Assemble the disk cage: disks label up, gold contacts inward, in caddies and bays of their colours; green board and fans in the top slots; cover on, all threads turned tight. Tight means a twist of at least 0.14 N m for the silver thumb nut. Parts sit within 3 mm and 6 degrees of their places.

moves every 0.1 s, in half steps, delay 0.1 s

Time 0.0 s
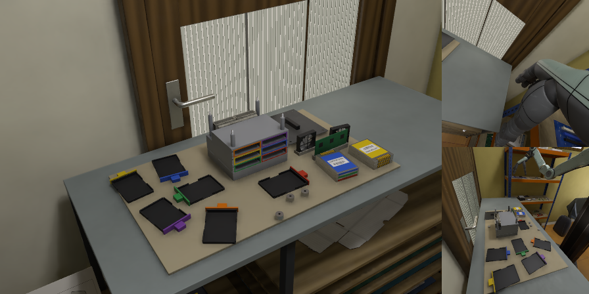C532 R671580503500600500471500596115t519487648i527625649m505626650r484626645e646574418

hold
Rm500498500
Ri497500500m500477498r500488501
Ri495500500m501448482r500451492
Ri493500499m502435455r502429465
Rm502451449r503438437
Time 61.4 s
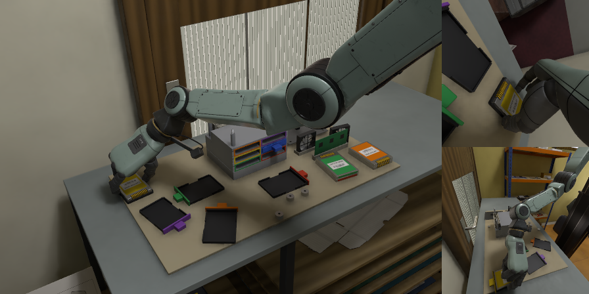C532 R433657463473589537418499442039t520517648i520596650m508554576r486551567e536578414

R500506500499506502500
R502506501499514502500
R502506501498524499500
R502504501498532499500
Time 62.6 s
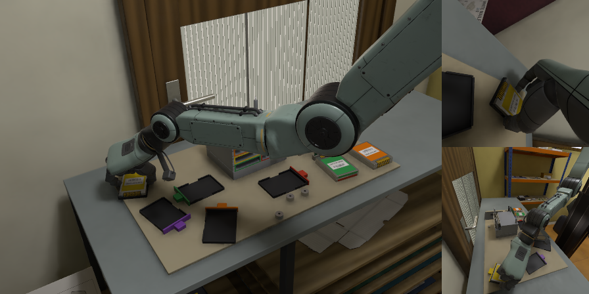C532 R435657466499589546400499501038t517518648i520597650m508554576r486551567e538584402

R502506501500540500500
R502504501502540501500
R502504501502540501500
R501504503500536500500
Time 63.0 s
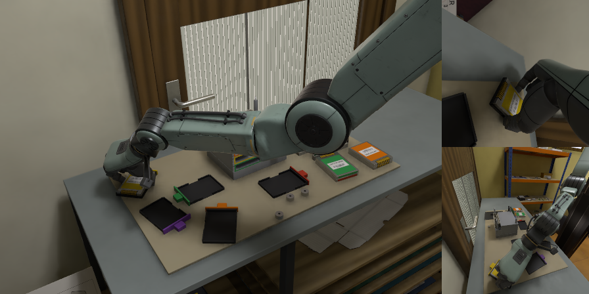C532 R436657466513589544405499530038t517518648i519597650m508554576r486551567e533582400

R502504501500526500500
R503504499500518500500
R503504499
hold
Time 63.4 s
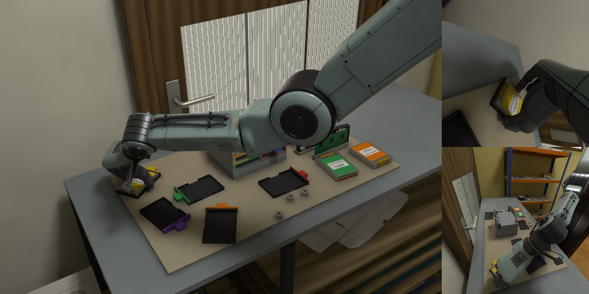C532 R436657467522589541413499549038t518518648i519597650m508554576r486551567e527577400

Rt507518498
hold
Rt505513499i501486499
Rt501504500i500496500
R501502496t500499500i500501500
hold
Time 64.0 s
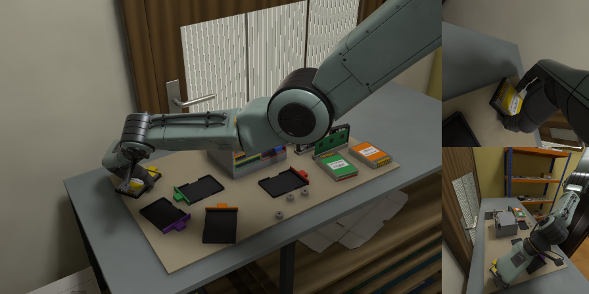C532 R436657467522589540413499549039t518518648i519597650m508554576r486551567e527577400

R501498498t500499500
R502484501t500498500i501500500
R503472503497500503500t500496500i500502500
R508470514486500509500t501492500i500507500m500499504r500498504
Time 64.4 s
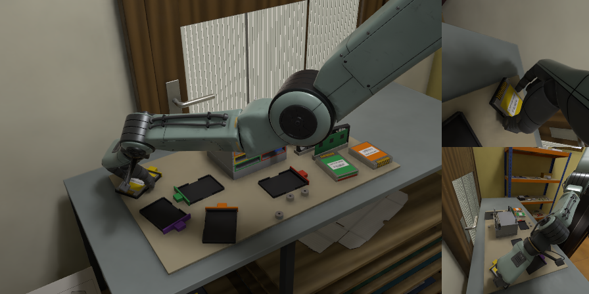C532 R436656467522589540413499550041t518516648i519599650m508554576r486551567e528578400

R516476525473500515500t501490500i500509500m500498508r500497507
R519484535464500521500i500506500m500498509r500497508
R520490538460500521500t501496500i500502500m500499508r500499507
R520496538458500520500m500500506r500500505
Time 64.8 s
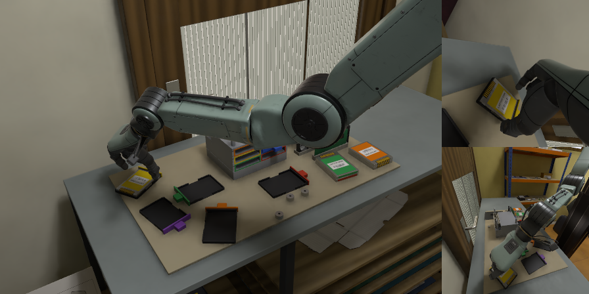C532 R438651471512596524413499550054t519507648i520607650m508552583r486548574e534581404

R520498538457500522500r500500504
R521500536459502523500
R516502530469502518500
R511504521480500512500
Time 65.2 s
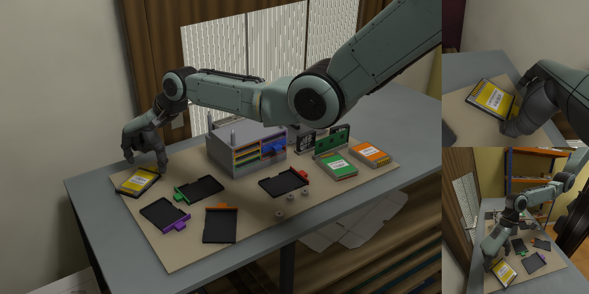C532 R442651477496600493413500550055t519506648i519607650m508552589r486548579e538578416

R505502508489500506500
R502500501m500500501
hold
hold
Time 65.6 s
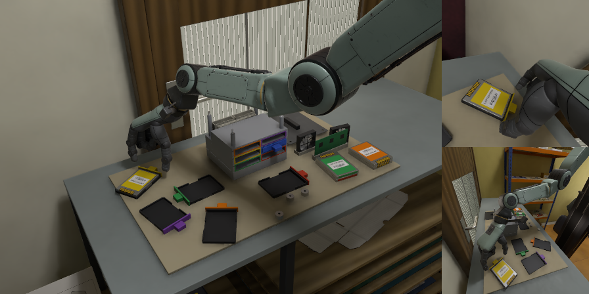C532 R443651479490598483413500550055t519506648i519607650m508552589r486548580e538576421

hold
hold
hold
R501502498
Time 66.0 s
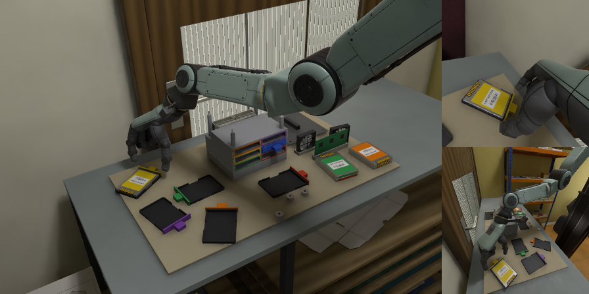C532 R443651479490598484413500550055t519506648i519607650m508552590r486548580e538576421

hold
hold
hold
R497512501500498500500
R497524503500496500500
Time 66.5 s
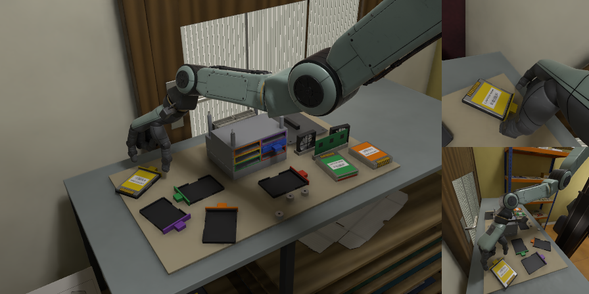C532 R443651479491598484413500550055t519506648i519607650m508552590r486548580e538576420

R496528505
R497526501
R500514500
hold
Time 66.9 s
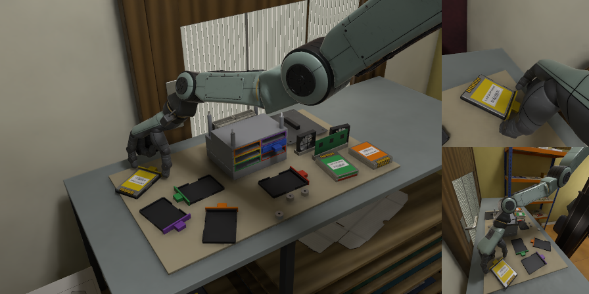C532 R442657480491598483413500549055t519505648i519607650m508552590r486548580e535571424

hold
hold
Rt500502500
Rt500506500i500496500
hold
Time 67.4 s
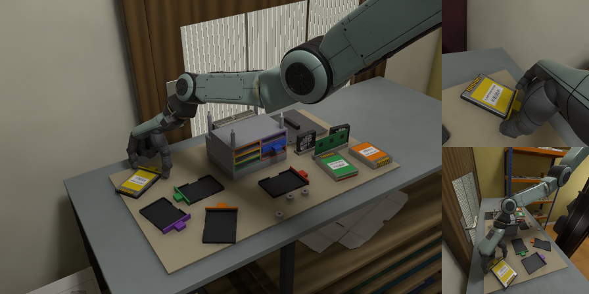C532 R443657480491598483413500549054t519506648i519607650m508552590r486548580e535571424

hold
Rt500506500i500496500
Ri500496500
Ri500496500
Rt500501500i500501500
Rt500513500i501488500m500500498r500500499
Rt501527498i502475498m500499496r500500497
Rt502538494i503465494r500500496
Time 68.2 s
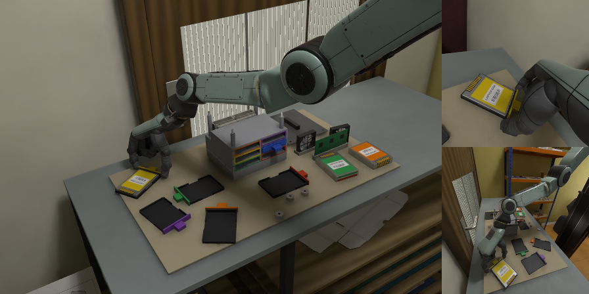C532 R443657480491598483413500549047t520511649i519602650m508552589r486548579e535571424

Rm500500496
Rt502538493i504465494m500500496r500500496
Rm500500496
Rm500500496r500500497
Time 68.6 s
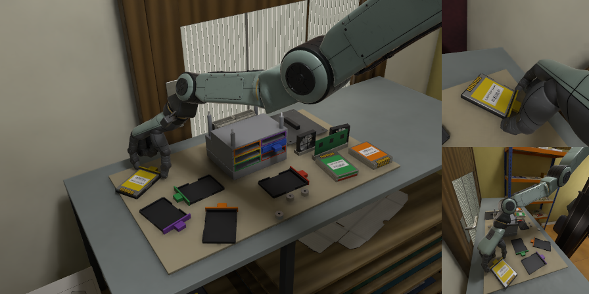C532 R443657479491598483413500549045t519512649i519600650m508552584r486548574e535571424

Rm499497502r500501497
Rm499501507
hold
Rm500502508
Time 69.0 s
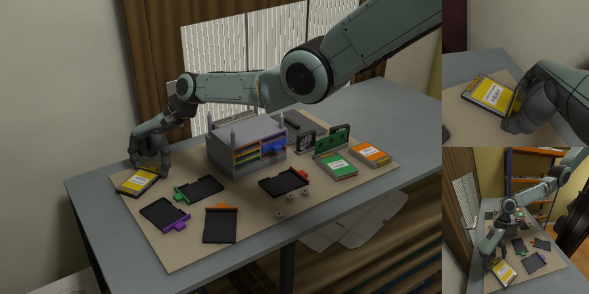C532 R443657480491598483413500549044t520512649i519600650m507551586r486549571e535571424

Rm499502508
Rm499502508
Rm499503508
Rm500504508
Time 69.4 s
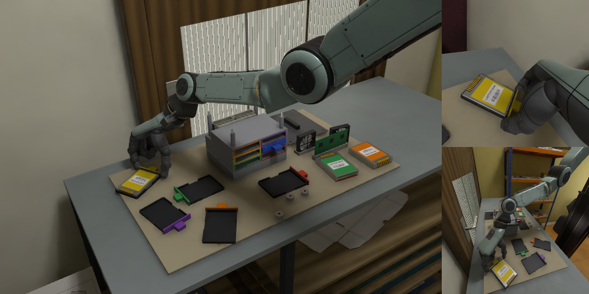C532 R443657480491598483413500549046t520512649i519600650m507553595r486549571e535571424

Rm500504508
Rm500504508
Rm500505508
Rm500505508
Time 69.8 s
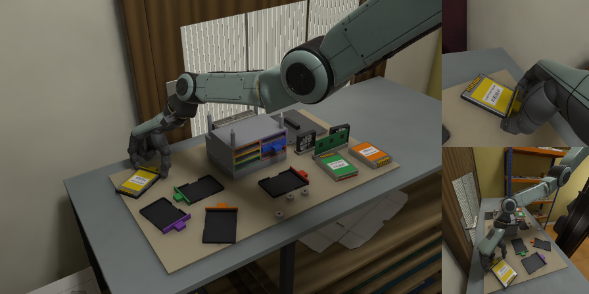C532 R443657480491598483413500549047t520512649i520600650m507557605r486549571e535571424

hold
Rm500493500
Rm500497502
Rm500504506
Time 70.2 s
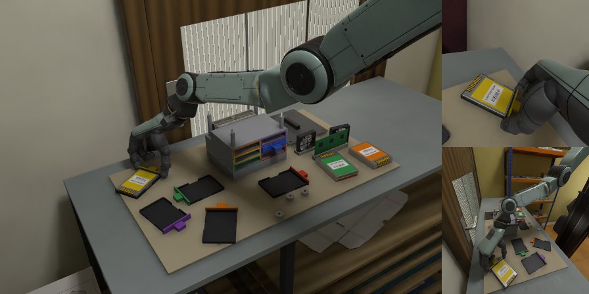C532 R443657480491598483413500549048t520512649i519600650m507557611r486549571e535571424

Rm499507508
Rm500507507
Rm500503505
Rm500502505
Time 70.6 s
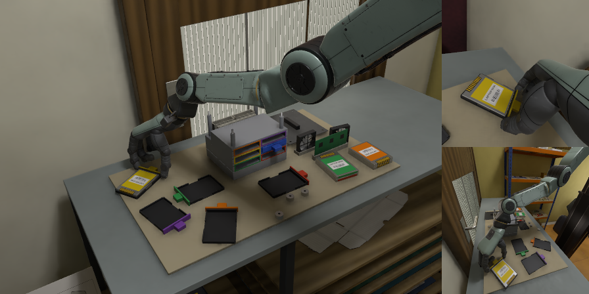C532 R443657480491598483413500549051t519512649i520600650m506564619r486549571e535571424

Rm500501504
hold
hold
Rm500493501
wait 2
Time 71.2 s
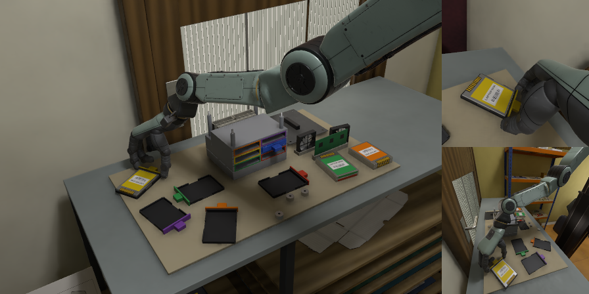C532 R443657480491598483413500549050t519512649i520600650m506562625r486549571e535571424

Rm501493500
Rm501493500
Rm500493500
hold
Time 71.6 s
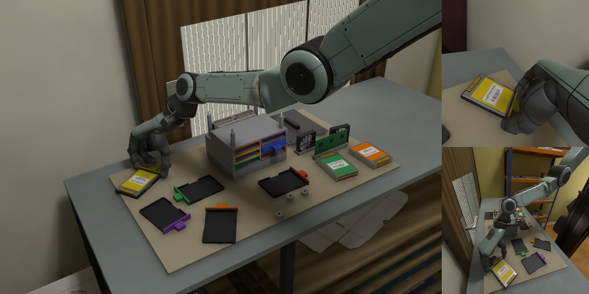C532 R443657480491598483413500549045t519512649i519600650m507553625r486549571e535571424

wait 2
Rm500499503
hold
Rm500500504
Rm500501504
Rm500502504
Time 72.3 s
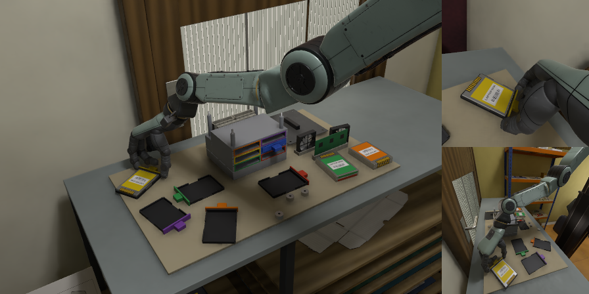C532 R443657480491598483413500549044t519512649i520600650m506550629r486549571e535571424

Rm500502504
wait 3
Rm500502504
hold
Rm500502504
Rm500502503
hold
Rm500502503
hold
hold
Rm499503503
Rm499505504
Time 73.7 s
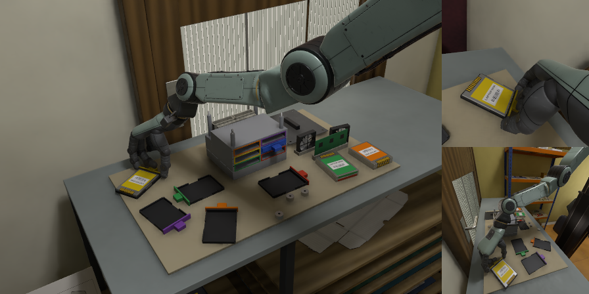C532 R443657480491598483413500549045t519512649i520600650m506553638r486549571e535571424

Rm499506505
Rm499507506
R500502500
R500490500
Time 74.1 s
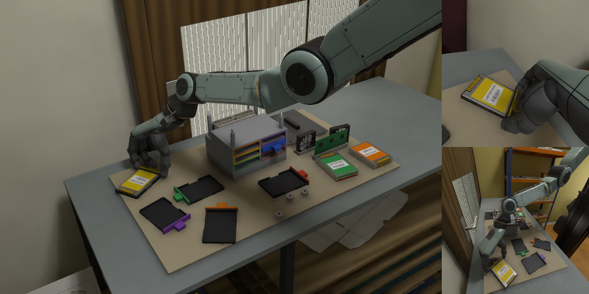C532 R443657480491598484413500549045t519512649i519600650m506553638r486549571e535571423

R500476500
R499468502m500500499
R500468500m501498497
R500478500m501498496
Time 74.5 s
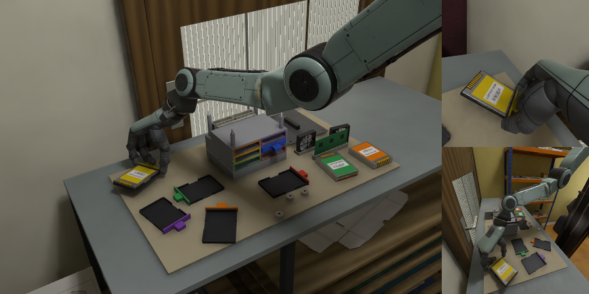C532 R443653480491598484413500549046t519512649i519601650m506555640r486549571e537574422

Rm500498498
Rm500500501
R500500500m500503505
hold
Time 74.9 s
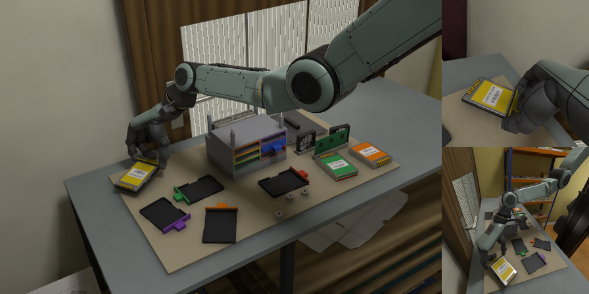C532 R443650480491598484413500549044t519512649i519601650m506551636r486549571e538574421

B493500500
B481500500
B468500500
B458500500
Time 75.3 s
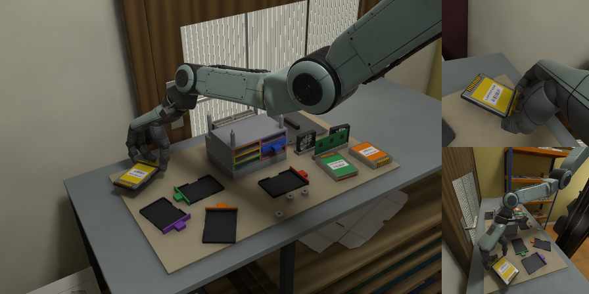C532 R443651477491598483413500549045t519513649i519601650m506552638r486549571e539575418

B451500501
B448500501
B449500500
B453500500
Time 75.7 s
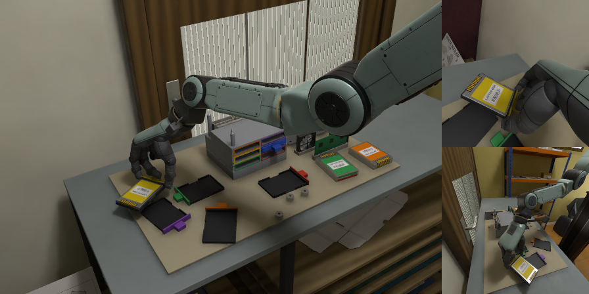C532 R449650456491598484412500548045t519513649i519601650m506552638r486549571e544575398

B460500500
B470500500
B483500500
hold
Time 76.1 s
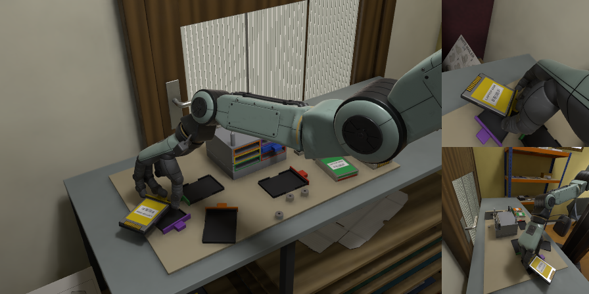C532 R455650439491598484413500548045t519513649i519601650m506552638r486549571e550575381

hold
hold
R500500500
hold
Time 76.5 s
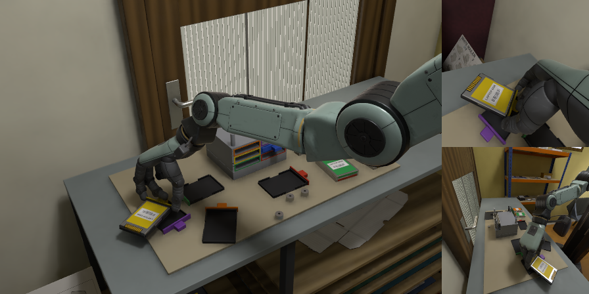C532 R455651439491598483413500548045t519513649i519601650m506552638r486549571e550575380

hold
hold
hold
hold
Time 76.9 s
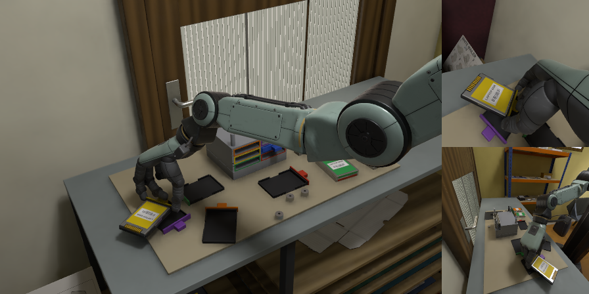C532 R455650438491598484413500548045t519513649i519601650m506552638r486549571e550575380

hold
R520494499500508500500
R539490500500520500500
R555488502500528500500
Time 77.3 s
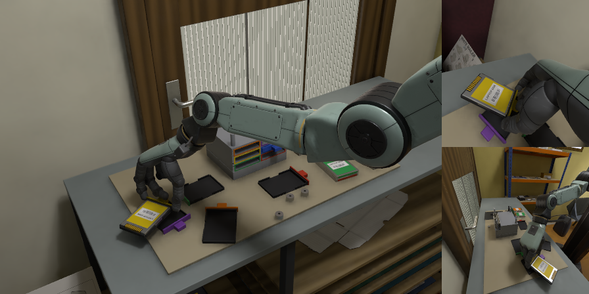C532 R456650438491598484414500550045t519513649i519601650m506552638r486549571e551576379

R563486503503532499500
R568486501503534499500
R577486500501542498500
R590486500501552496500
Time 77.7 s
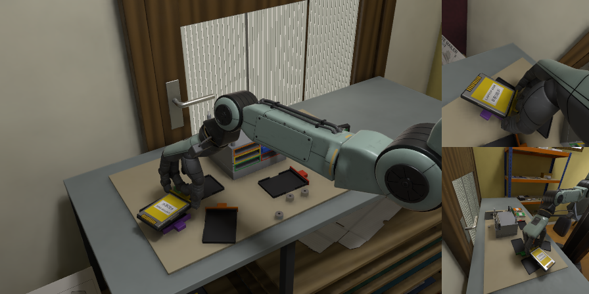C532 R469647439487598488428499569045t519513649i519601650m506552638r486549571e563588368

R596486501501558496500
R594486500501562496500
R587490502500564494500
R581494501500564494500
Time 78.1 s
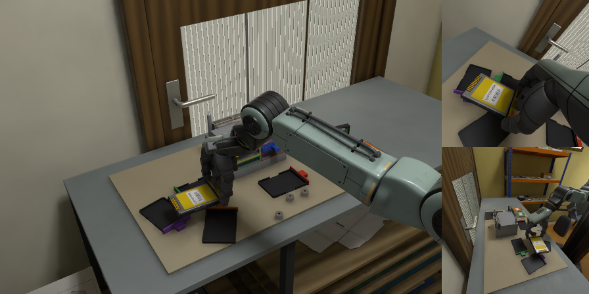C532 R490644439485599495463499593045t519513649i519601650m506552638r486549571e576596357

R573498500500564494500
R566500500498562493500
R561498504498562495500
R554498506498564495500
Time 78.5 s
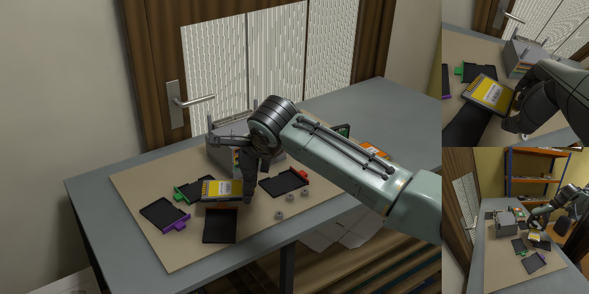C532 R506643439487599501511500599045t519513649i519601650m506552638r486549571e579598352

R542498508498560495500
R532498510498554495500
R527500513498550495500
R521498517498548495500
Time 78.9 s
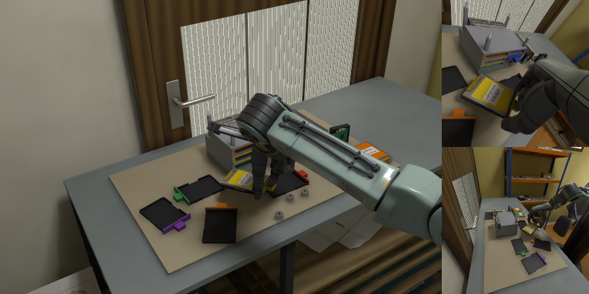C532 R517643441491599505553501585045t519513649i519601650m506552638r486549571e575596355

R517496517498546495500
R512496518497546497500
R507498516496538499500
R504498512498526499500
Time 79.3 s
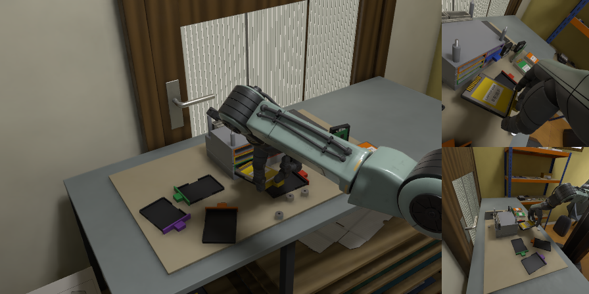C532 R521642444495600506580500560045t519513649i519601650m506552638r486549571e566591363

R502498507501514498500
hold
R500498500500500500500
hold
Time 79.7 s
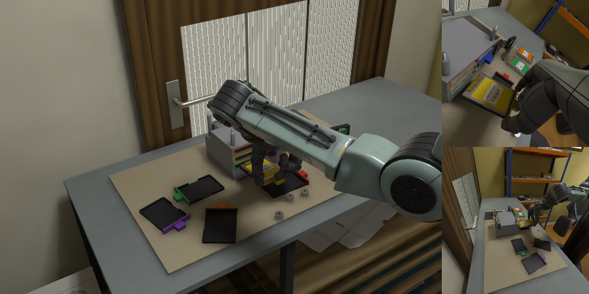C532 R522642446497600506587500550045t519513649i519601650m506552638r486549571e563588367

hold
R499498502504500501500
R499498502509502505500
R499500504510502508500
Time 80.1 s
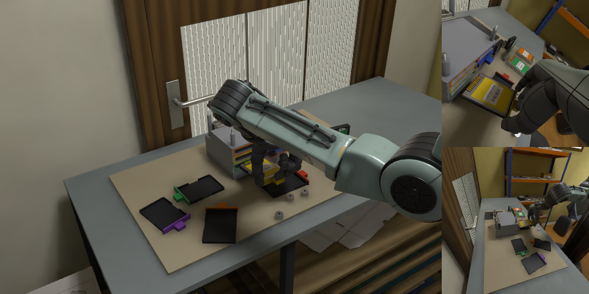C532 R522642446497600506587500550045t519513649i519601650m506552638r486549571e563589366

R497500503510500508500
R499500502507500505500
hold
hold
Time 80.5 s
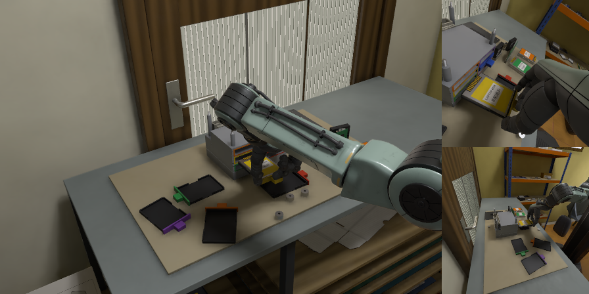C532 R521642447492599513587501549045t519513649i519601650m506552638r486549571e565590364

R497500503
R496500505502500501500
R497498507
R496498509
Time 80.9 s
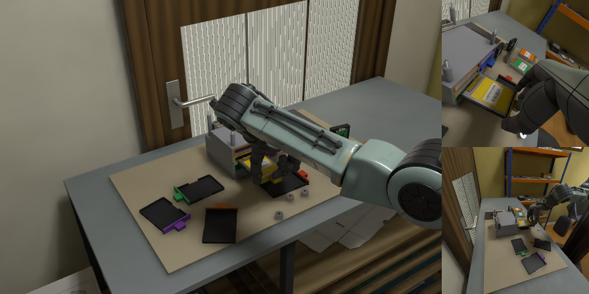C532 R520642448492599513587501549045t519513649i519601650m506552638r486549571e565590365

R493500512
R493504512
R494502510
R494498510
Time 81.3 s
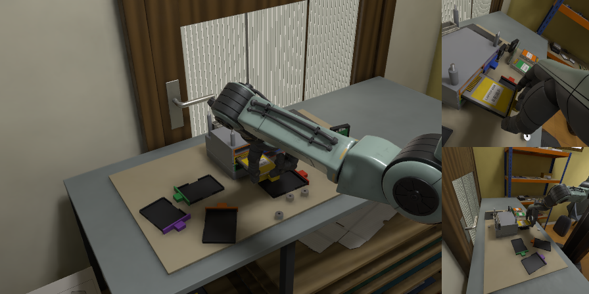C532 R519643450492599513587501549045t518513649i519601650m506552638r486549571e563589366

hold
hold
hold
R493500512
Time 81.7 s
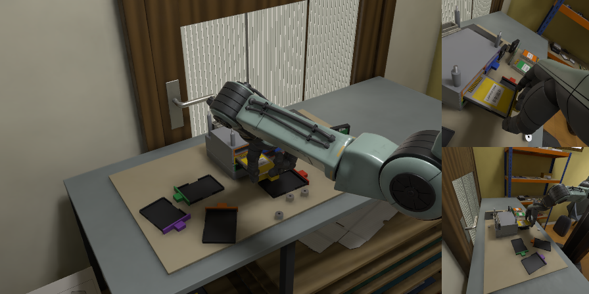C532 R519643451492599513587501549045t517513649i519601650m506552639r486549571e562588367

R488498519500500500500
R484498524
R481498527
R481498527500498500500
